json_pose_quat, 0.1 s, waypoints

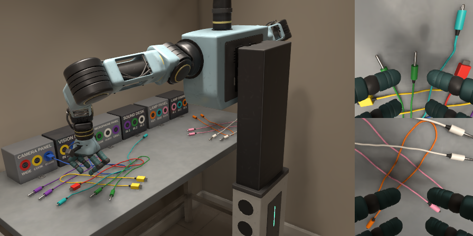R 330 -365 142, 0 0 -100, -26 97 0, 24, tips 19 -20 109, 19 20 109, -19 20 109, -19 -20 109. L 320 395 92, 0 0 -100, 96 29 0, 24, tips 19 20 109, 19 -20 109, -19 -20 109, -19 20 109. Base. Camera -583 980 641, 62 -71 -33, -77 -64 -4
{"right": {"position": [0.330, -0.365, 0.142], "rotation": [0.000, 0.130, -0.992, 0.002], "gripper": 0.024, "thumb": [0.019, -0.020, 0.109], "index": [0.019, 0.020, 0.109], "middle": [-0.019, 0.020, 0.109], "ring": [-0.019, -0.020, 0.109]}, "left": {"position": [0.320, 0.395, 0.092], "rotation": [0.001, 0.598, 0.802, -0.002], "gripper": 0.024, "thumb": [0.019, 0.020, 0.109], "index": [0.019, -0.020, 0.109], "middle": [-0.019, -0.020, 0.109], "ring": [-0.019, 0.020, 0.109]}, "base": [0.000, 0.000, 0.000]}

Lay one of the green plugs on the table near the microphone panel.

{"right": {"position": [0.331, -0.368, 0.140]}, "left": {"position": [0.321, 0.391, 0.093], "rotation": [-0.002, 0.595, 0.804, -0.001], "gripper": 0.023, "middle": [-0.019, -0.021, 0.109]}, "base": [0.001, 0.000, 0.000]}
